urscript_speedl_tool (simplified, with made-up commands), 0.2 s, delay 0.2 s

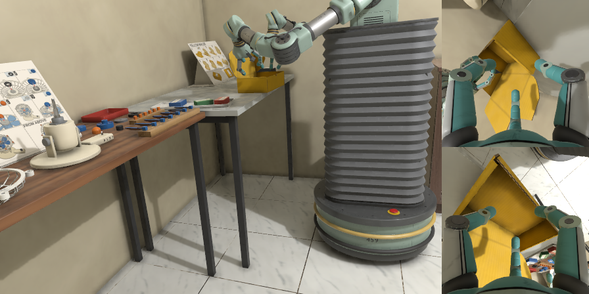R 245 158 1835, -14 98 -14, -19 -16 -97, 75, tips 0 -45 146, 39 22 147, -39 23 147. L 116 127 1640, 23 71 66, -56 66 -51, 75, tips 0 45 147, 39 -23 147, -39 -22 147. Base. Camera 1029, -3 30 95, 100 10 0

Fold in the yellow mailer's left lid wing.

right: speedl(in_tool([-0.032, -0.021, 0.112, 0.13, 0.13, -0.19]), a=5)
right: rq_move(119)
right: set_thumb([0.000, 0.000, 0.000])
right: set_index([0.000, 0.000, 0.000])
right: set_middle([0.000, 0.000, 0.000])
left: speedl(in_tool([-0.102, -0.022, 0.054, 0.62, 0.09, -1.10]), a=5)
left: rq_move(120)
left: set_thumb([0.000, 0.000, 0.000])
left: set_index([0.000, 0.000, 0.000])
left: set_middle([0.000, 0.000, 0.000])
set_base([0.000, 0.000, 0.00])
